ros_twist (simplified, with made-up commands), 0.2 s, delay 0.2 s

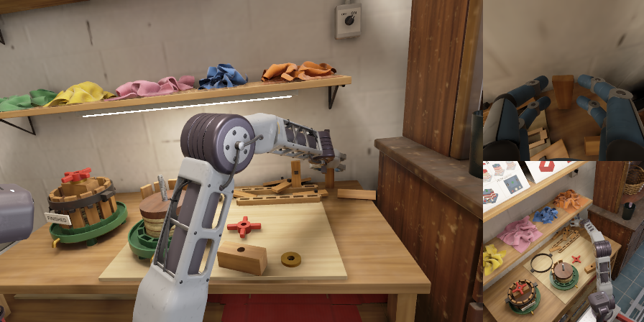R 939 -410 102, 83 -25 -50, -29 -96 -1, 42, tips 18 -29 147, 18 29 147, -18 28 146, -18 -29 147. Base. Camera -54 -240 458, 94 14 -31, 11 -99 -11

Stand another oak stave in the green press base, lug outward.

twist: {linear: {x: 0.000, y: 0.000, z: 0.000}, angular: {x: 0.00, y: 0.00, z: 0.00}}
gripper: {position: 0.034}
thumb: {thumb_x: 0.000, thumb_y: 0.030, thumb_z: 0.000}
index: {index_x: 0.000, index_y: -0.026, index_z: -0.004}
middle: {middle_x: 0.000, middle_y: -0.023, middle_z: 0.000}
ring: {ring_x: 0.000, ring_y: 0.029, ring_z: 0.000}
cmd_vel: {linear: {x: 0.000, y: 0.000}, angular: {z: 0.00}}
